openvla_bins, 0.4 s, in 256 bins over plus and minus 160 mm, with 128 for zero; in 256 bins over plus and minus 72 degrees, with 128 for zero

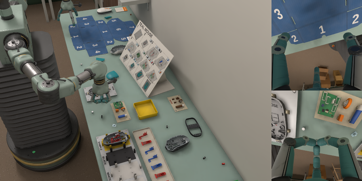R -188 61 1528, -1 71 70, 5 70 -71, 5, tips 0 -10 132, 9 5 133, -10 5 132. L -485 -522 2015, -2 71 70, 51 61 -61, 142, tips 0 82 147, 71 -41 147, -71 -41 147. Base. Camera 1175, 1 -71 -70

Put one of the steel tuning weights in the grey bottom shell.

88 80 176 127 135 136 0 128 128 128 128 128 128 128 128 128 128 128 128 128 128 128 255 128 128 128 128 128 128 128 128 128 128 128 128
